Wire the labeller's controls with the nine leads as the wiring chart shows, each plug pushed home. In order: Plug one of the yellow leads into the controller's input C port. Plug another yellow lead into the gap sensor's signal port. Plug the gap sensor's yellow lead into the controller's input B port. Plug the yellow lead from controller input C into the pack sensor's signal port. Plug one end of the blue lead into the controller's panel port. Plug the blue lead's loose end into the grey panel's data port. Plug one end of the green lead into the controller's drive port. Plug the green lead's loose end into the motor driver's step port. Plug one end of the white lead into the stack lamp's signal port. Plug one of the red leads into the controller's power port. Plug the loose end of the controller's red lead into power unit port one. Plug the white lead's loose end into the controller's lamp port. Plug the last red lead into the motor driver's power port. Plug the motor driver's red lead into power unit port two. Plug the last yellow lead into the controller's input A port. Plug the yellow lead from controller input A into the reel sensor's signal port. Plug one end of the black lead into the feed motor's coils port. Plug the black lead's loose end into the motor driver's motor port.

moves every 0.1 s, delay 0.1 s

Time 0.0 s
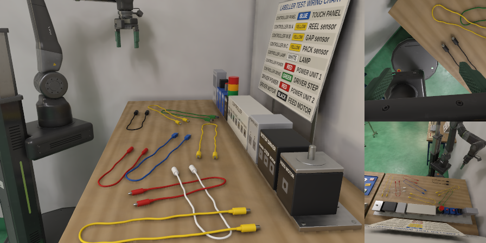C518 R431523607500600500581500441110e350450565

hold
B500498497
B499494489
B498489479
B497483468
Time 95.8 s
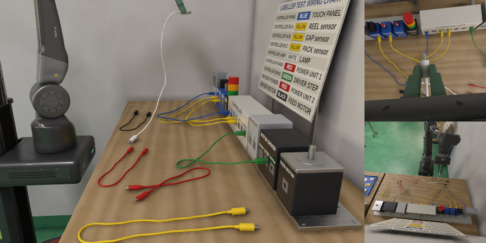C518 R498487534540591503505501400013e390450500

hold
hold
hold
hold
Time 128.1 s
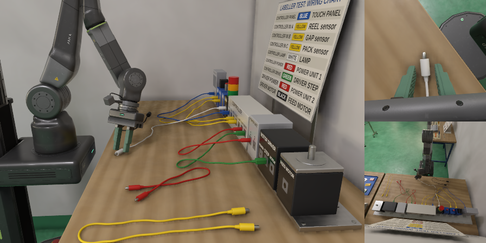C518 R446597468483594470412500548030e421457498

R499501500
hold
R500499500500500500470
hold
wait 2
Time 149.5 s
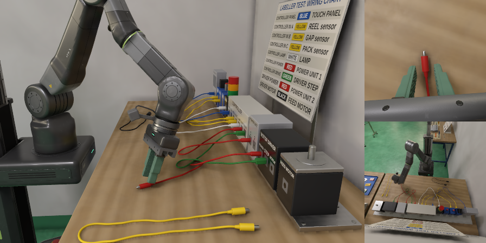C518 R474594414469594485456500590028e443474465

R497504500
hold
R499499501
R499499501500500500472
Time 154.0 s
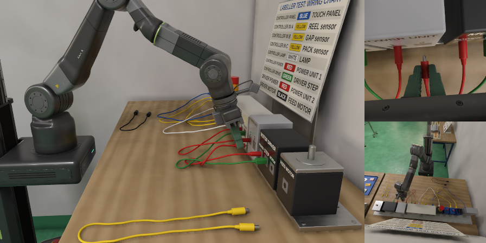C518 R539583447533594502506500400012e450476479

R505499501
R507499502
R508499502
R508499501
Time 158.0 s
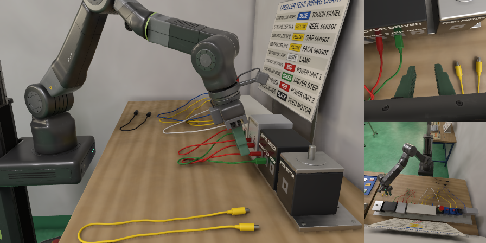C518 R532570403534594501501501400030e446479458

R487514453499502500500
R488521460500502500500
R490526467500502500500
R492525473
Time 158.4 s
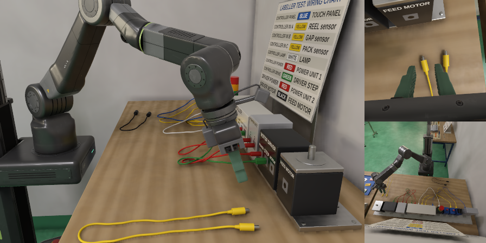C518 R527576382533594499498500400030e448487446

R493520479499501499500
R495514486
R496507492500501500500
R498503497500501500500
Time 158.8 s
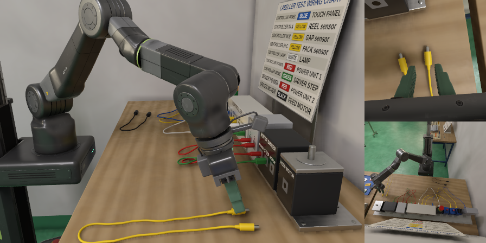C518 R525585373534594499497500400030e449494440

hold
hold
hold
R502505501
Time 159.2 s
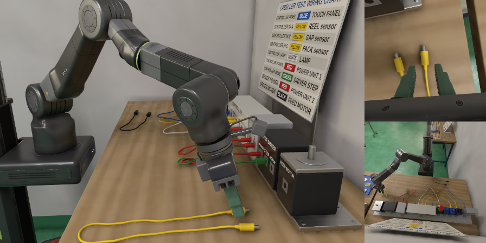C518 R524587372534594499496500400030e449495439

R505512501
R508520501
R508522501
R506517501
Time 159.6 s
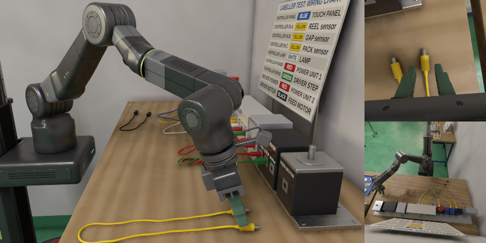C518 R526592372534594499496500400030e452498438

R503509501
R501503501
hold
hold
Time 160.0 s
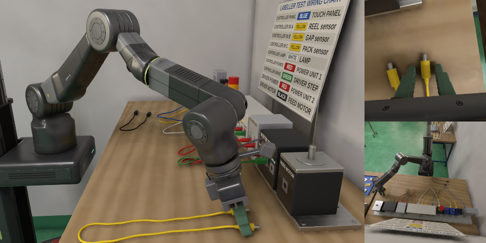C518 R529597372534594499496500400030e454502437

R499499501500500500470
hold
hold
hold
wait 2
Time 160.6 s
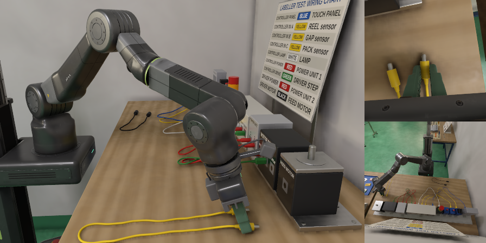C518 R529597372534594499496500400013e454502437

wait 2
R499495500
R499489501
R499480506
R499471513
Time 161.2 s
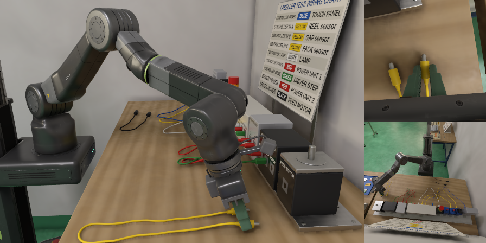C518 R529595372534594499496500400013e453501437

R499462522
R499457531500499500500
R499458542
R499464550500498500500
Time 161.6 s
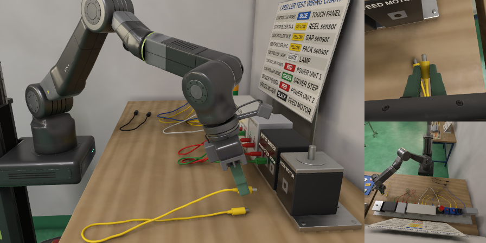C518 R528579382534594498497500400013e450490445

R500475556
R499485560500499501500
R499493564500499501500
R499496566
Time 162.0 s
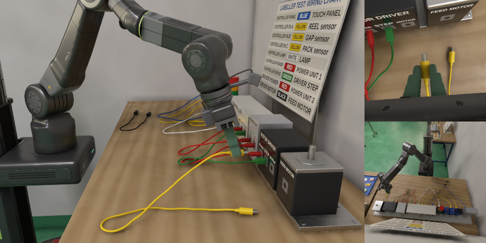C518 R528570406534594499498499400013e444477459

R499498566501498500500
R499499567
R499500567
R499499567500499501500
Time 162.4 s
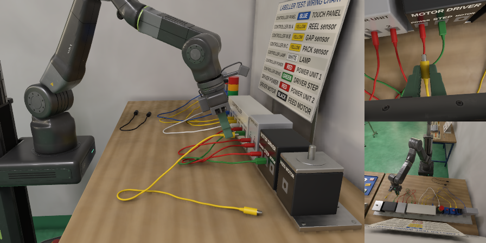C518 R528570435533594500500500400013e439469474

R499499567500498501500
R499499567
R499499566
R499500566501498500500
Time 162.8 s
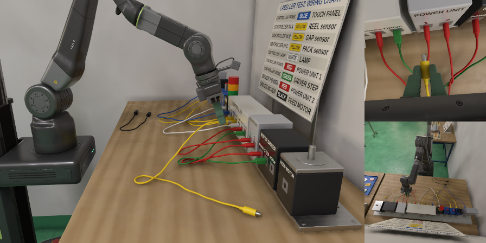C518 R527570463533595500502499400013e435464487

R500500566
R499500566
R499500566500499500500
R499502566500498500500
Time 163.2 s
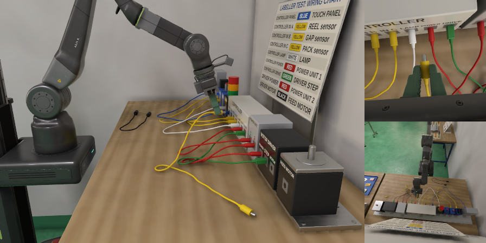C518 R527570487532595501503500400013e432462498

R500506563
R502511558501499501500
R506517547501499501500
R510521534
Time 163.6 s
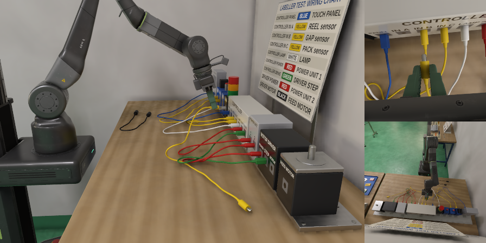C518 R527574517531595501505499400013e433464509

R513521519
R513518509
R510512502
R505506500
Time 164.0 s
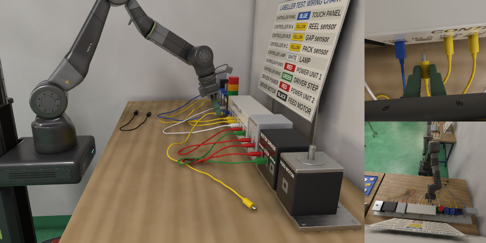C518 R533582525531595502506500400013e441470515

R502502499
hold
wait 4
R499499499
hold
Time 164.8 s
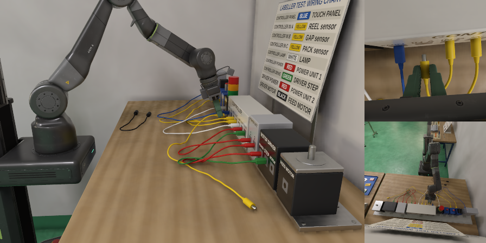C518 R534583525531595502506500400013e443471516

hold
R499499499
hold
hold
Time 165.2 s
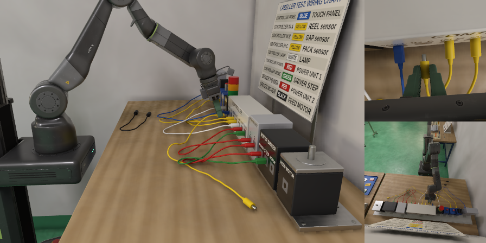C518 R534583524531595502506500400013e443471516

R502500500
R505500500
R508500499
R509499499
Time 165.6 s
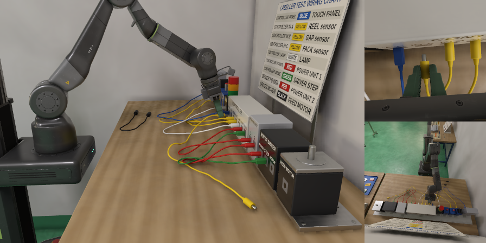C518 R535583524531595502506500400013e443472516

R509499500
R508499501
R508499500
R509499500500499499500
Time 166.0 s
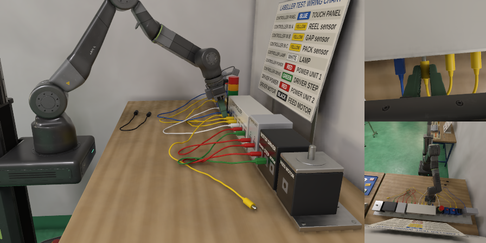C518 R538584524531595502506500400013e446474516

R510499500
R511499500500500498500
hold
R506499500
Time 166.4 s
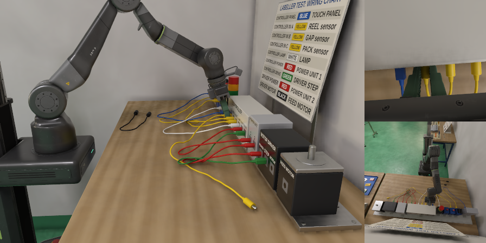C518 R541584525530595502506500400013e448475516

hold
hold
R501499500
R497499499
R496499499
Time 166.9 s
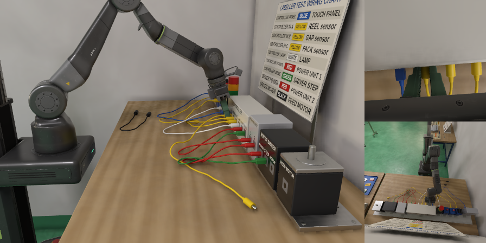C518 R541584525531595502506500400013e448475516

hold
hold
R498498499500500500500
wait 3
R498498499500500500512
hold
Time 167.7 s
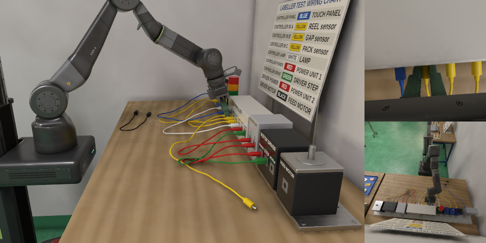C518 R541584525532595502506500400013e447474516

hold
hold
R499498500
R498495500
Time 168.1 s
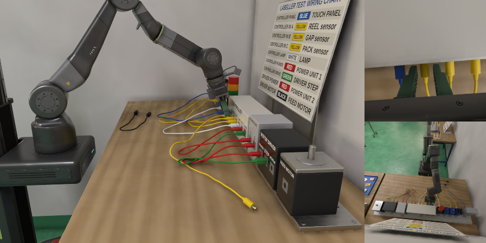C518 R540583524532595502506500400025e447474516

R496488499
R494481495500502500500
R494476487500504500500
R494476475500506500500
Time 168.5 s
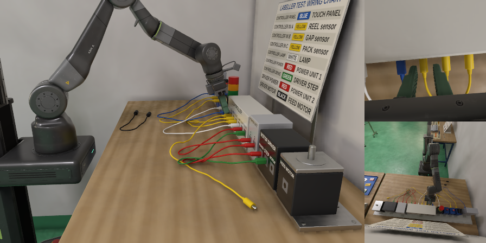C518 R539578523532595502505500400025e444472515

R494479462500509500505
R494486449500513500500
R495492441500515500500
R496496437500516500500
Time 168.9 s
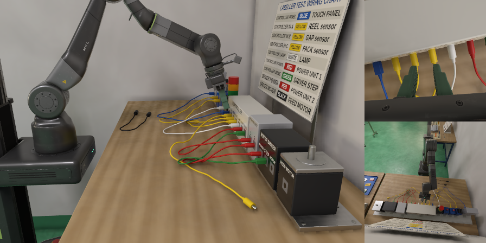C518 R537570505532595497489500401025e439467508

R497498436499517500500
R496499436499517499500
R496499436499517499500
R495499436499517500500
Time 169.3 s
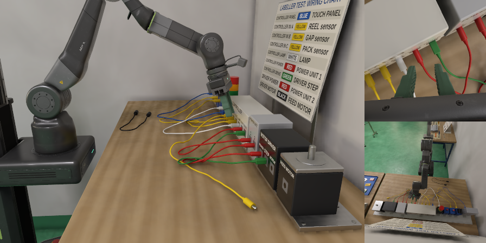C518 R537570478531594489466500406030e440467499

R496499436499516500500
R496499436500516499500
R495499436500517499500
R495499437499517500500
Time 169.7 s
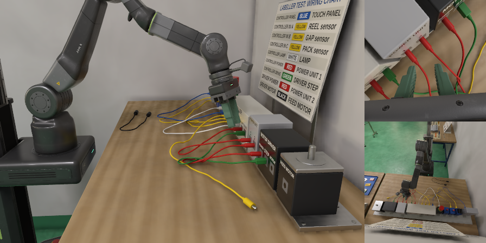C518 R535570451528594482444501417030e442469488

R495499438499517500500
R495501438499516500500
R495503441499516499500
R496509447499515499500
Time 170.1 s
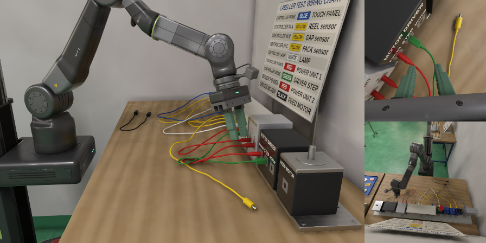C518 R534570424522594475425500433030e447473477

R496515454499514500500
R496522461499513500500
R497525468499512500500
R497524475499510500500
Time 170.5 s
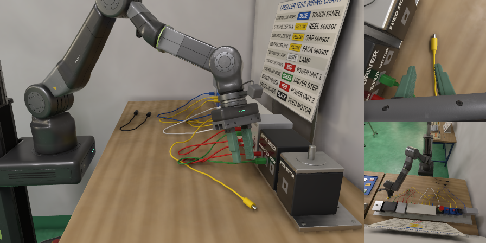C518 R533578405517594471413500450030e452481468

R498520481499508499500
R498513488500505499500
R498507493500503500500
R499502498
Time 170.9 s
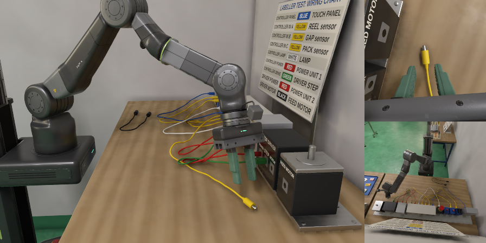C518 R533586397514594469409500459030e457488462

hold
R499499501
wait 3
R499499502
hold
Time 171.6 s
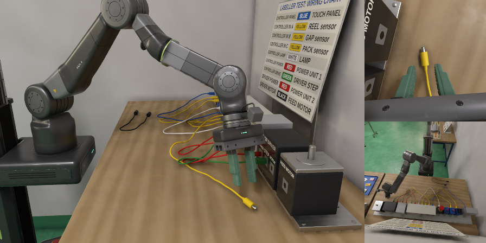C518 R533586397514594469409500460030e457488462

hold
hold
R501505499500499500500
R502513496500498500500
R502521493500497500500
